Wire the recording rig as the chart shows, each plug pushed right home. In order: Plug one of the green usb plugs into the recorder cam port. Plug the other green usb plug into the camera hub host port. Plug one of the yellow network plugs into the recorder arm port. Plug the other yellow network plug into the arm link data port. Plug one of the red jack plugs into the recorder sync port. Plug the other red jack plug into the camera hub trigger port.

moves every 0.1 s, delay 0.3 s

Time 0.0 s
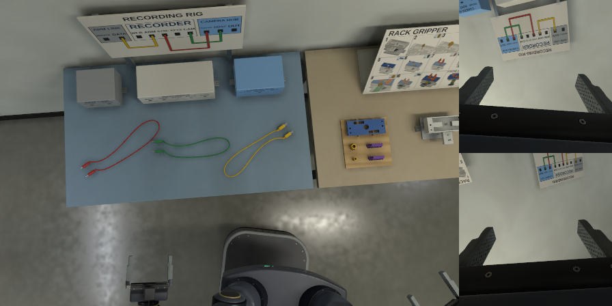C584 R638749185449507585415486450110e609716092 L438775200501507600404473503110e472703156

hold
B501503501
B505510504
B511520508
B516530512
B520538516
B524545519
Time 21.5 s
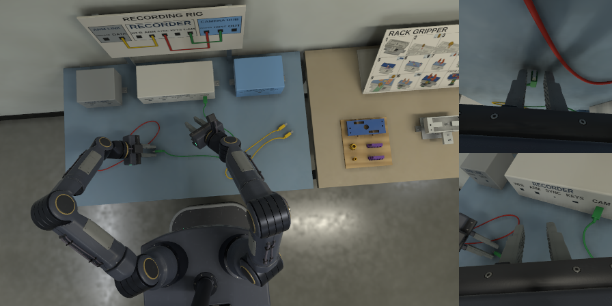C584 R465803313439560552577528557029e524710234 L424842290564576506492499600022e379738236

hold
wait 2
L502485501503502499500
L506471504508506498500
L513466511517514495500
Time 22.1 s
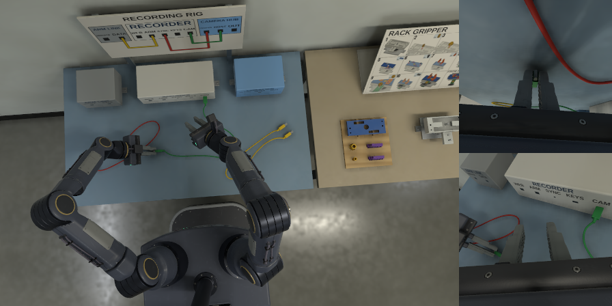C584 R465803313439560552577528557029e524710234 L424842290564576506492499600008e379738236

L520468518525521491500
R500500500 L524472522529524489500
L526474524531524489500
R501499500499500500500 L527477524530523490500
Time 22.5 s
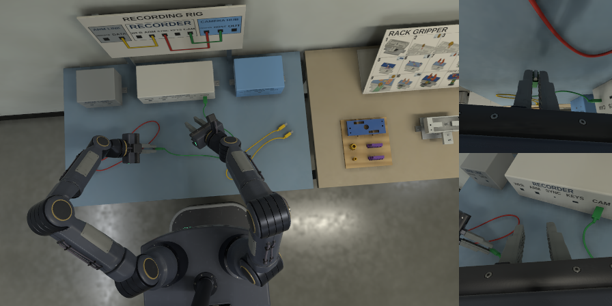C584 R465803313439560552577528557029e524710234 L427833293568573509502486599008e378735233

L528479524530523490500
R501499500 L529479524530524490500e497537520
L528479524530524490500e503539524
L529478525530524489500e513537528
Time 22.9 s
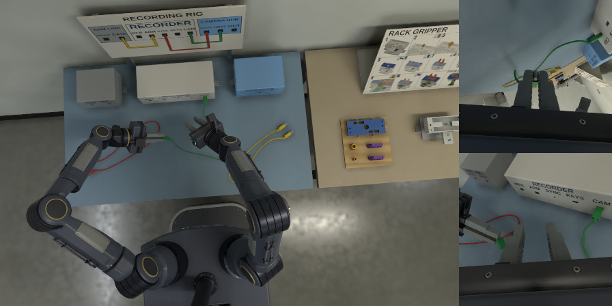C584 R464803313439561551577529557029e524710234 L438822303582557510530443577008e373743235

L529478524529522490500
L523482519522516493500
L516486513514511495500
R500499499 L508492506507506497500
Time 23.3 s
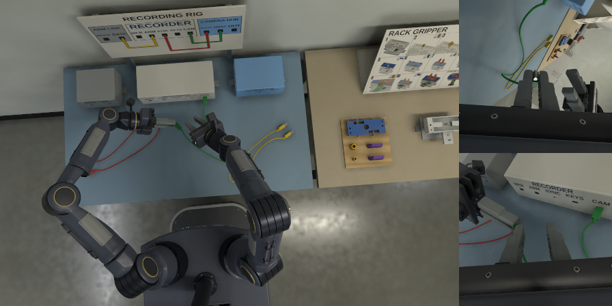C584 R464803313439561551577529557029e524710234 L450812314592540500538412530008e375759245

hold
L501499499
hold
hold
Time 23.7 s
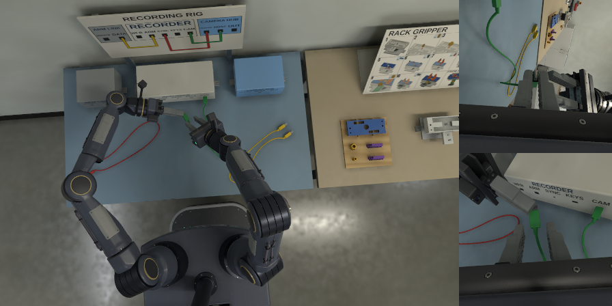C584 R465803313439561551577529557029e524710235 L457807321594533491533406501008e383766253

hold
R496505503500499501500
R491510507501499502500
R490510508
R491507506
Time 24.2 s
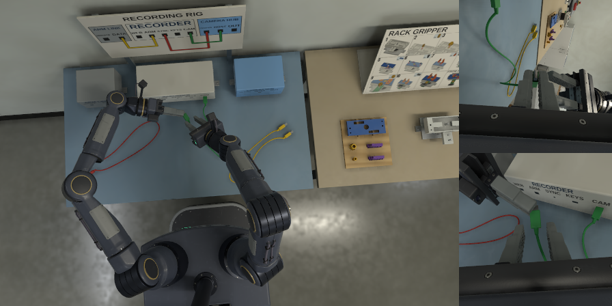C584 R464803313439561551577529557029e524710235 L457807321594533491533406501008e383766253

R495503503
R499501500
hold
R501499499500500500471
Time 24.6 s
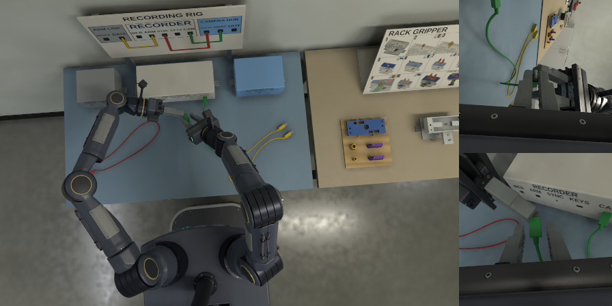C584 R460808317438559551576530558029e520714240 L457807321594533491533406501008e383766253

hold
hold
hold
hold
hold
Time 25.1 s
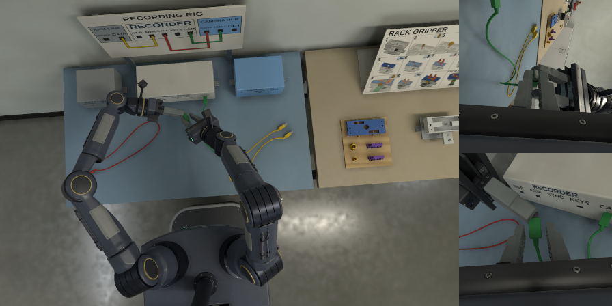C584 R460808317438559551576530558020e520714240 L457807321594533491533406501008e383766253

hold
hold
L500499498500500500514
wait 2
R501500499
hold
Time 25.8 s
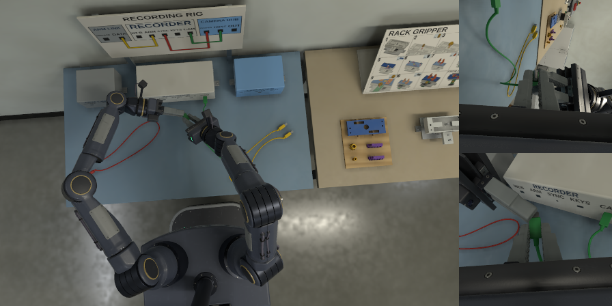C584 R460808317438559551576530558015e520714240 L457807321594533491533406501008e383766253

hold
L493497500
L479492502
R508501500500501499500 L468484497
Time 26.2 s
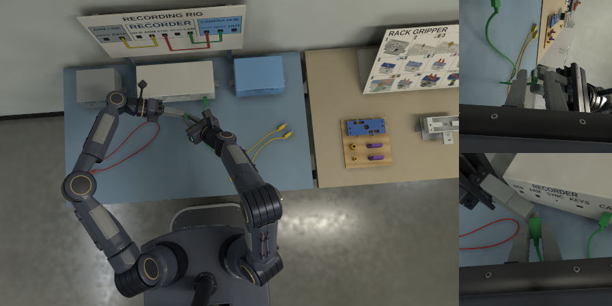C584 R460808317438559551576530558015e520714240 L457807321594533491533406501022e382766253

R522506503499504498500 L463476487
R538511505499507496500 L464471479
R550514507499509494500 L462468477
R556515508499511492500 L462467476
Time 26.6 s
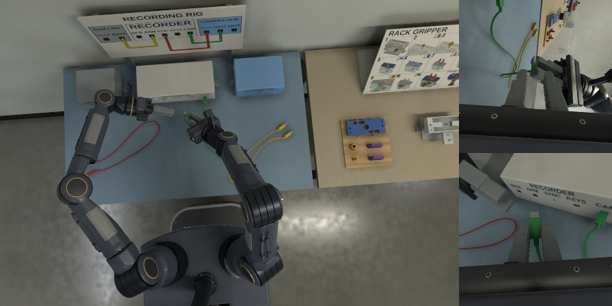C584 R463809318439560552577529557015e520714240 L447802320594533491533406501022e380765251

R558516507498512492500 L463468476
R558516507498513492500 L468473479
R557516508498513491500 L477481485
R557518509498513491500 L487488491
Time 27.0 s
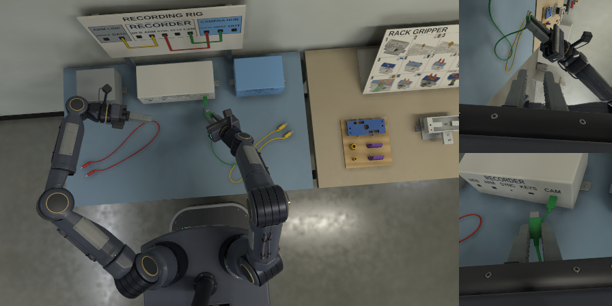C584 R485815321454567558587522544015e524714240 L430788310594533492533406501022e371755240

R559519511498513491500
R556520514498513491500 L500498498
R552522517499513491500
R540520517499511493500
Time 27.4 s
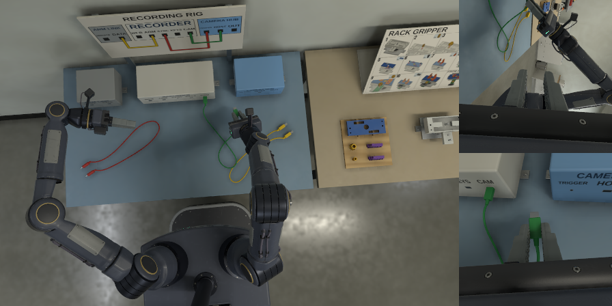C584 R506822324471572563595513528015e525715242 L421781305594533491533406501022e367749233

R523517517499507496500e498518518
R510510512500503498500e501513512
R503504504
hold
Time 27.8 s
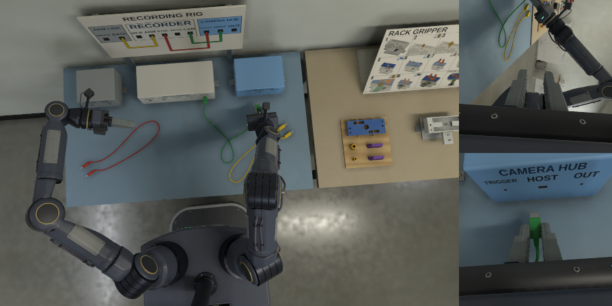C584 R529832332493577564600501509015e522722250 L420781305594533491533406501022e367749232

hold
hold
R500499505499500501500
R500498511498500501500
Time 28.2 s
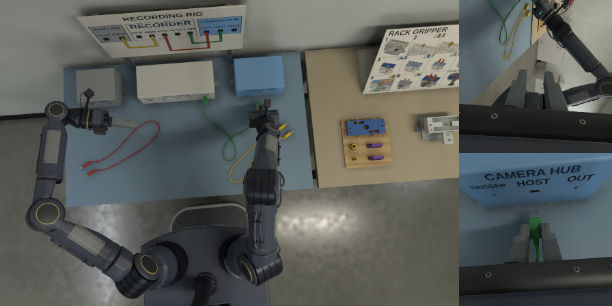C584 R530834335495577564600500508015e522725253 L421781305594533491533406501022e367749232

R501499512498500500500e553506502
R501497511500500500500e552510502
R501496510e541512501
R500498509e529513502
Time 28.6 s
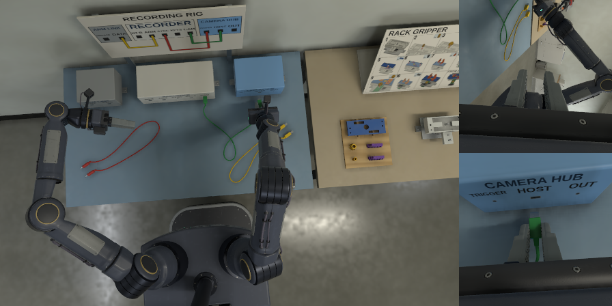C584 R530834337495578563600501507015e529726253 L420781305594533491533406501022e367749232

R499498509e516511504
R498498509501500500500e506508505
R497498510502500501500e501507505
R497498512503499501500e499507506
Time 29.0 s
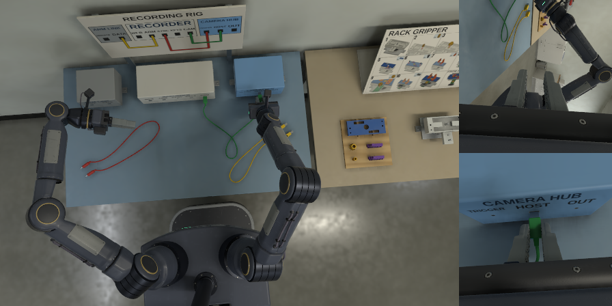C584 R530833343495578562600501507015e547730253 L421781305594533491533406501022e367749232

R497498511e498505505 L501500500
Re497503503
hold
hold
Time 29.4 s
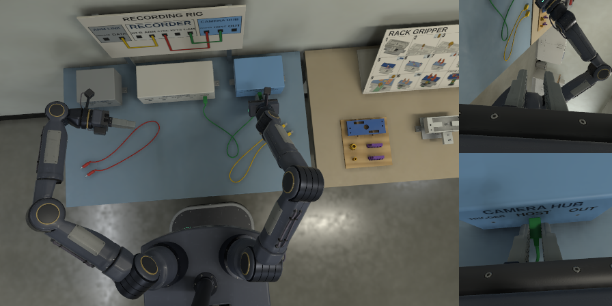C584 R530833345495578563600501507015e550733254 L421781305594533491533406501022e367749232

R499499502501500501500
R501499498500500500500
R501500497
hold
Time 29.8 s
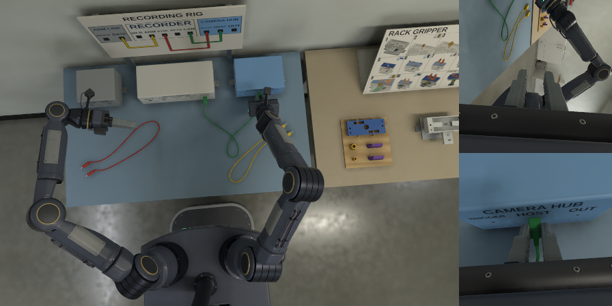C584 R530833345495578563600500507015e550733254 L421781305594533491533406501022e367750233

hold
hold
hold
hold
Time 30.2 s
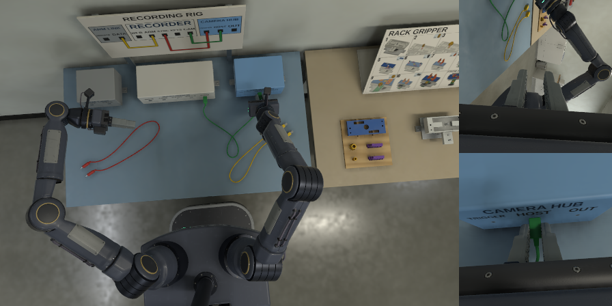C584 R530833345495578563600500507015e549732254 L421781305594533491533406501022e367749232

R500500498500500500514
hold
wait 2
R500499498
hold
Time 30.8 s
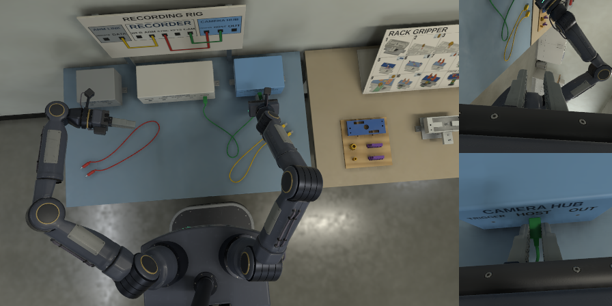C584 R530833344495577563600501507015e549732254 L421781305594533491533406501022e367749232

R501494495 L505501500501500500507
R502485487 L514505503502501499500
R507479479497505501500 L524510505503502497500
R516477471493514503500 L533513507504502494500
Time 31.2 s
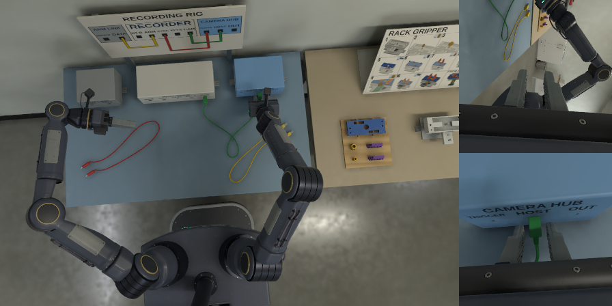C584 R530833344495578563600500507029e549732254 L421781305594533491533406501022e367749232

R525483469489523505500 L537514509505501493500
R530493472486529507500 L538515510507499494500
R532502475484532507500 L538516510508497495500e502518511
R532509477484532507500 L537516510508496496500
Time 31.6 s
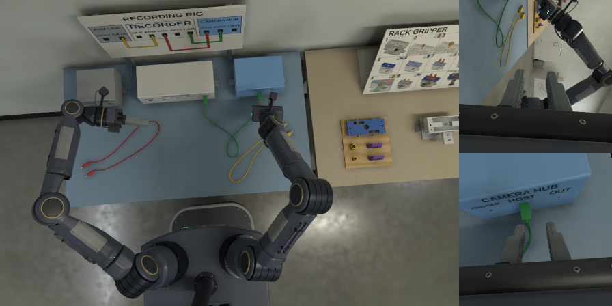C584 R535824334501582558600503493029e553725246 L432786308596527490527404496029e368753236

R530514479484532507496 L536518511508495498500
R530520481484533507500 L535520511508494501500
R523522485487527506500 L527518508507495502500
R516521488491520504500 L517516505505497502500
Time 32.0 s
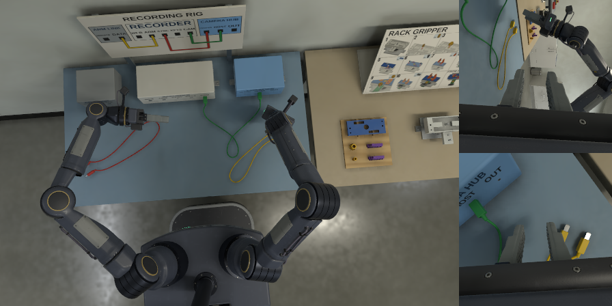C584 R549826324514593533584507447029e557724243 L449794313598521497520403485029e370760241

R508514493495512502500e498510511 L509510502503498502500
R503506497 L503504500
hold
R500499499500500500500
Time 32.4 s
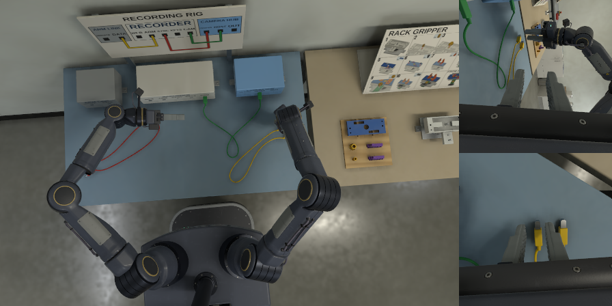C584 R557834318514598513561501421025e560731248 L459801316597523504523405479029e372764245

hold
hold
hold
hold
hold
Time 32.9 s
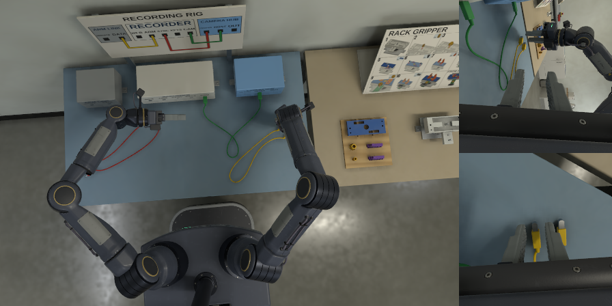C584 R558836318514599510558500418025e559731249 L460802316597524505524406478029e372764245

L499499499
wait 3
R499507499500499500500
R498515499500498500500
R498517499500498500500
R499514499
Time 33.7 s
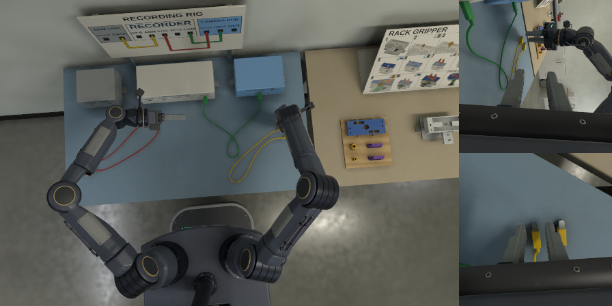C584 R558836318514599510558500418025e559731249 L460802316597524505524406478029e372764245

R500508499
hold
hold
R500498499500500500475
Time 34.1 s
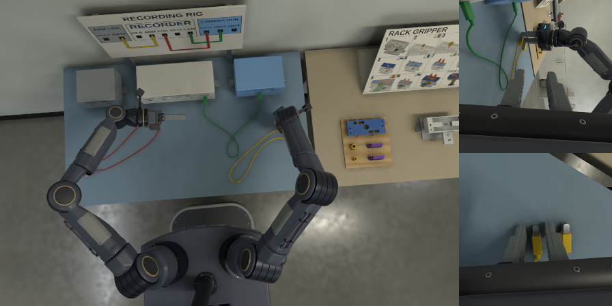C584 R557843318514599510560500420025e559735252 L460802317597524505524406478029e372764245

hold
hold
hold
hold
hold
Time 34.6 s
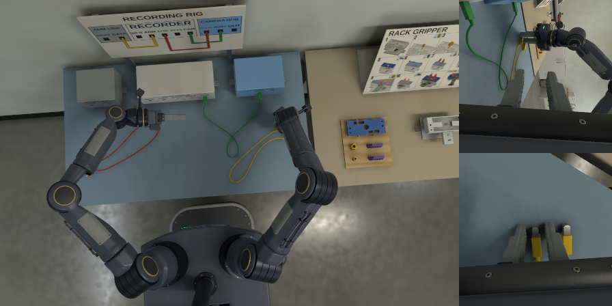C584 R557843318514599510559500420025e559735252 L460802316597524505524406478029e372764245

hold
hold
R496486500501499500500 L505500499
R490472500502498501500 L510501499
R475466501503496503500 L513502499
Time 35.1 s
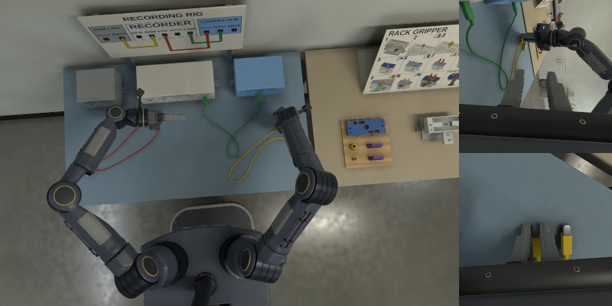C584 R557843318514599510559500420011e559735252 L460802316597524505524406478029e372764245

R461468502505494505500 L516503499
R452472504506493506500e488485492 L519504500
R448476504507493506500 L522504500500499499500
R447479503506494505500 L522505500
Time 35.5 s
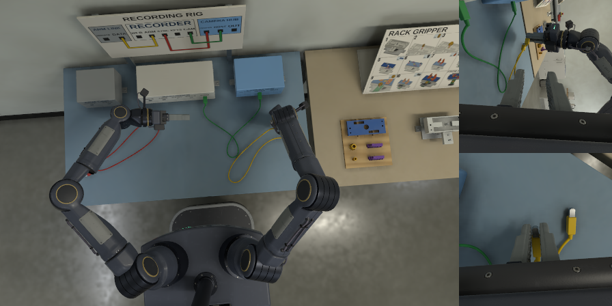C584 R550832319510598515563505422011e559730248 L464803317597524505524406478029e374764246

R446480503506494505500 L523504499
R446481504506493506500 L522504500
R447481503506493506500 L520504500
R447481503506494505500 L517503500
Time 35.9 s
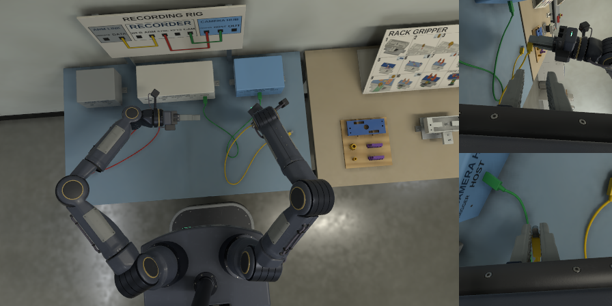C584 R530823320502597523569516429011e553724245 L472805317597523506524405478029e377766249

R451481503505495504500e482497503 L513503499500499500500
R463484502503496503500 L510502499
R479489500502498502500 L507500499
R490494499
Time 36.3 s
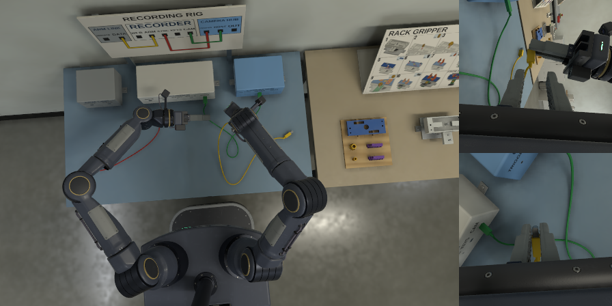C584 R504814323490594532574529439011e548722245 L482807317597523506524405478029e382768253

R497498499
hold
hold
L508502500500501500500
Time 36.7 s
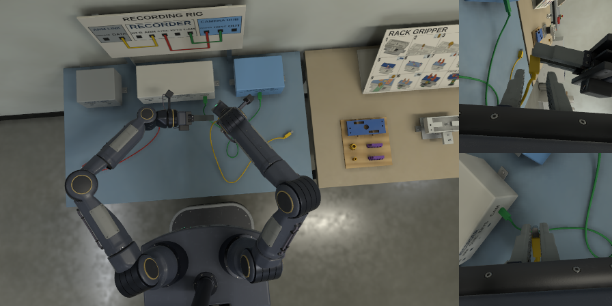C584 R495810323487593534575532442011e544721245 L485808317597523506524405479029e383769254

L516505501499501500500
L519505501
L515503500
R500499499 L508501499
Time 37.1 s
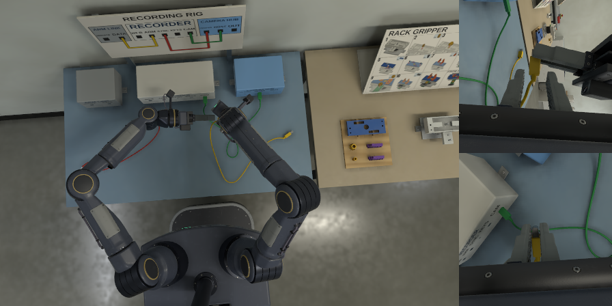C584 R495810323487593534575532442011e544721245 L487808317597523505524405479029e384769254

hold
L500499499
L500499499500500500471
hold
